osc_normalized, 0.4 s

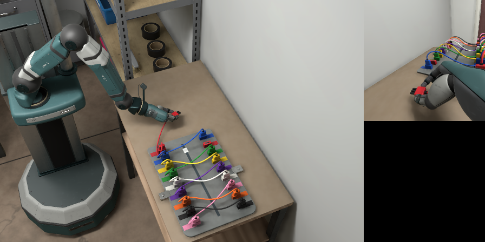R 311 549 50, -20 79 -59, 96 27 3, 11, tips 16 29 124, 15 65 125, 6 44 64. Base. Camera 1446 121 1434, -60 25 -76, 38 92 0

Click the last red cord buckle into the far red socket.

[0.095, 0.042, 0.386, -0.208, -0.279, 0.159, 1.00, 0.000, 0.000, 0.000, 0.000, 0.000, 0.000, 0.000, 0.000, 0.000, 0.000, 0.000, 0.000]
